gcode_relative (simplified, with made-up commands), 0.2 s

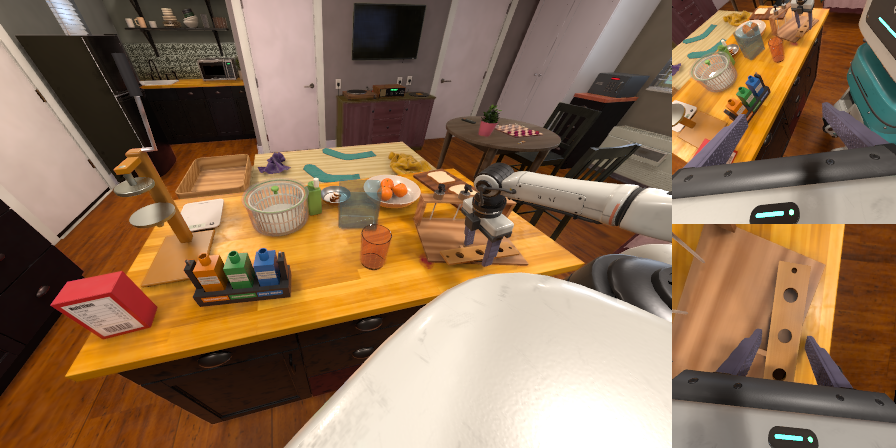R 188 -686 32, -15 -23 -96, -84 54 0, 74. L 368 136 340, 2 -75 -66, -100 0 -3, 128. Base. Head -42 40. Camera 133 -57 530, 57 -52 -64, -67 -74 0

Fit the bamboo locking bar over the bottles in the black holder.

T1 G91 G1 X0.0 Y0.0 Z0.0 A0.0 B0.0 C0.0 S45.1
